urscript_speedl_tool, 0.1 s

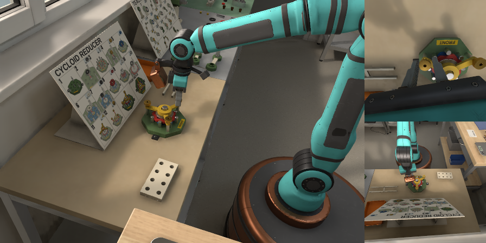R 50 654 897, 0 100 1, -8 1 -100, 32. Camera 1465, 6 64 76, 100 -10 0

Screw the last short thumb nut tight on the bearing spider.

speedl(in_tool([0.000, 0.003, 0.002, -0.03, -0.01, -2.04]), a=5)
rq_move(181)
